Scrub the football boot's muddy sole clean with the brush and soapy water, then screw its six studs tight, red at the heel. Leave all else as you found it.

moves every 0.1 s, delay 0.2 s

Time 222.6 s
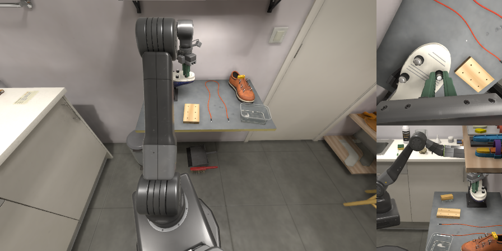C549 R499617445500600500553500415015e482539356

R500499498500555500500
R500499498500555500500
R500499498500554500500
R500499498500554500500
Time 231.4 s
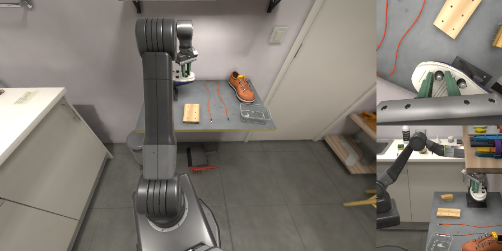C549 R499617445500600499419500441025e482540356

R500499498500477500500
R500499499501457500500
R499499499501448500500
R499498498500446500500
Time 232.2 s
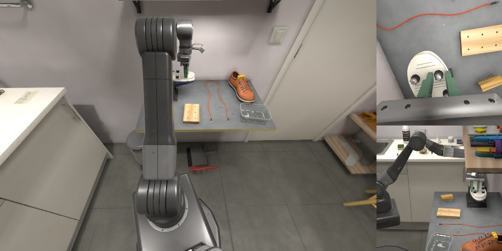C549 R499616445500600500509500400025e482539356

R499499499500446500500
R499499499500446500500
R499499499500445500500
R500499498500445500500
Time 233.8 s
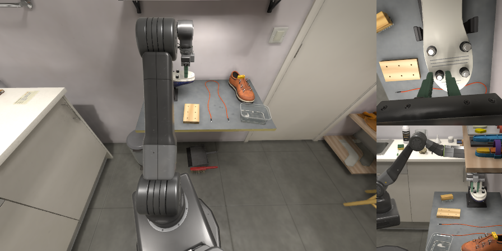C549 R499617445499600499483500599025e482540356

R499499499501446500500
R499499498500450500500
R499499499500468500500
R500499499
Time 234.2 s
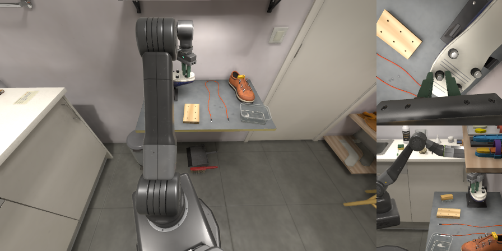C549 R499617445500600500418500557025e482540356

hold
R500499498500500500475
R499499499
hold
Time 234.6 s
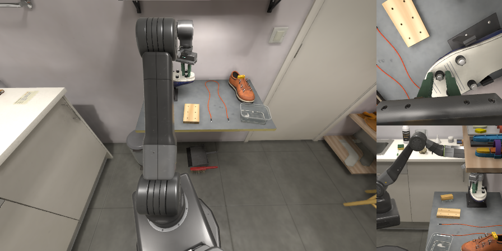C549 R499617445500600500408500540025e482540356

hold
hold
hold
R500499498500504500500
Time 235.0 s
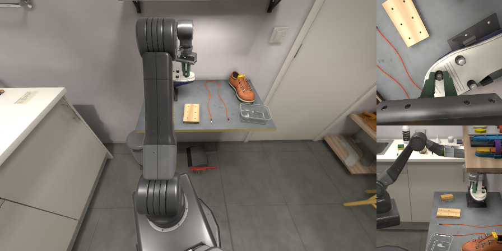C549 R499617445500600499408500540015e482540356

R500499498500522499500
R500499498500542499500
R500499498500552500500
R500499498500554500500
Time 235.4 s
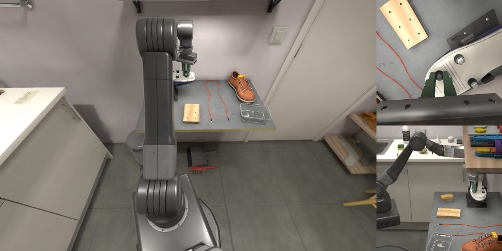C549 R499617445500600500419500559015e482540356

R500499498500554499500
R500499498500554500500
R500499498500554500500
R500499498500554500500
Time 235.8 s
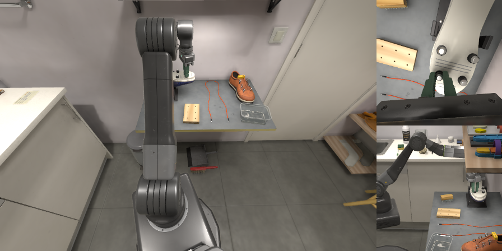C549 R499617445500600500486500599015e482539356

R500499498500554500500
R500499498499554500500
R500499498499554500500
R500499498500554500500
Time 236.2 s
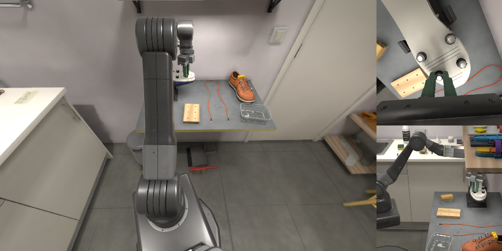C549 R499617445500600501561500579015e482539356

R500499497500554500500
R500499497499554500500
R500499497499554500500
R500499497500554500500
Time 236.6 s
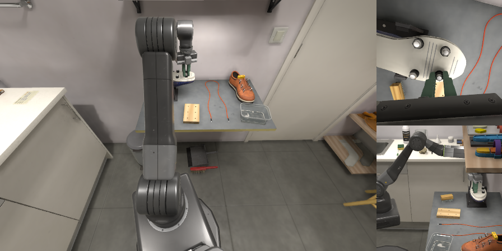C549 R499617445500600501599500511015e482539355

R500499497500554500500
R499499497499554500500
R499499498500553500500
R499499498500551500500
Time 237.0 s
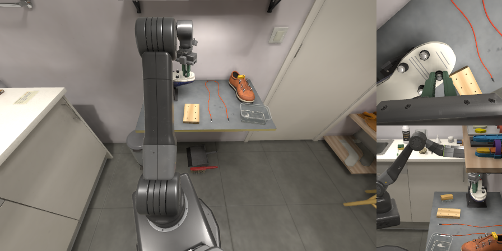C549 R499617445500600501577500436015e482539355

R499499498500540500500
R499499498500528500500
R499499498500522501500
R499499498500520501500
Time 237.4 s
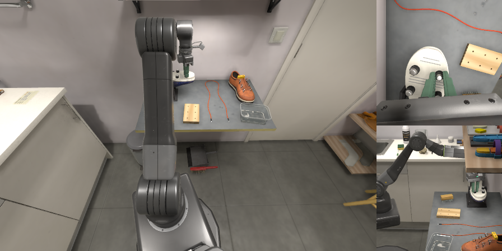C549 R499617445501600500522500403015e482539356

R500499498500521500500
R499499499500499500500
hold
hold
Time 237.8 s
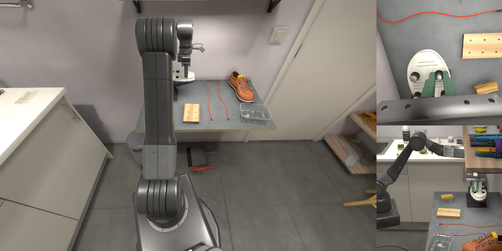C549 R499617445500600500496500400016e482540356

hold
hold
R500499499500500500523
R500498499
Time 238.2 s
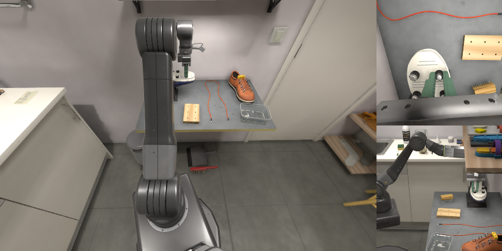C549 R499617445500600500506500400015e482540356

R500493498
R500486498
R499478496
R499475492
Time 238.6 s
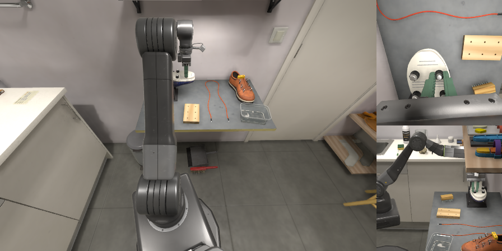C549 R499615445500600500506500400036e482539355

R498479482
R498487471
R497493461
R496497455
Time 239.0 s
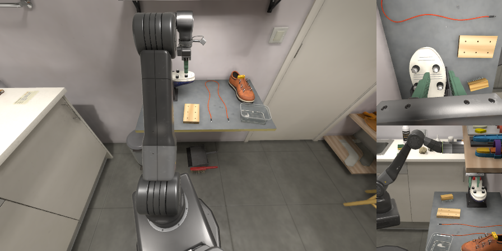C549 R499607440500600500506500400038e482533348

R496499455
R496499459
R498499470
R499499481
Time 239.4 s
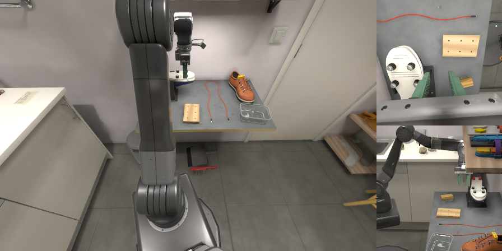C549 R497606422500600500506500400038e481523332

R499500491
hold
hold
hold
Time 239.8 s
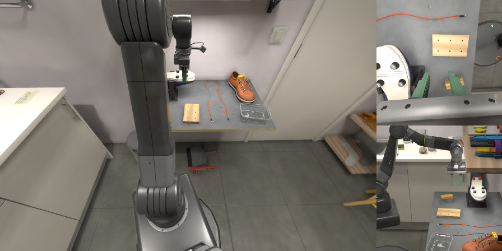C549 R497606416500600500506500400038e481521328

hold
R500499498
hold
hold
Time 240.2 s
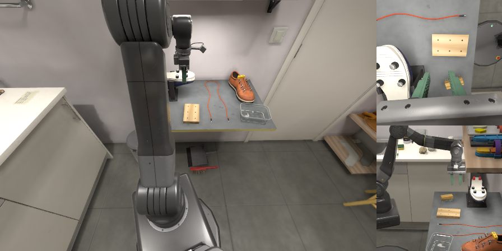C549 R497606416500600500506500400038e481521328

hold
hold
hold
hold
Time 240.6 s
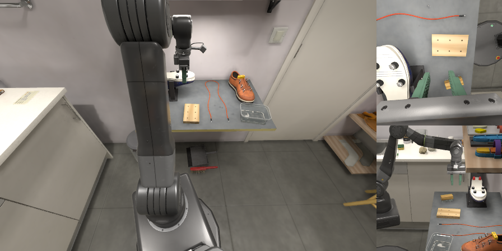C549 R497606416500600500506500400038e481521328

hold
hold
hold
hold
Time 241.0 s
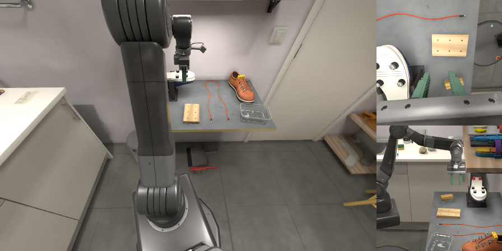C549 R497606416500600500506500400038e481521328

hold
hold
hold
hold
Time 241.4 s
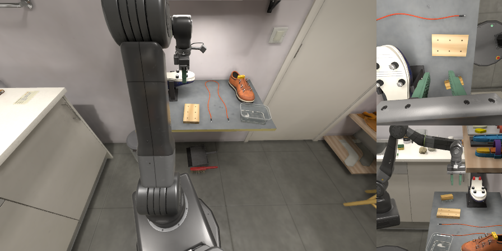C549 R497606416500600500506500400038e481521328

done
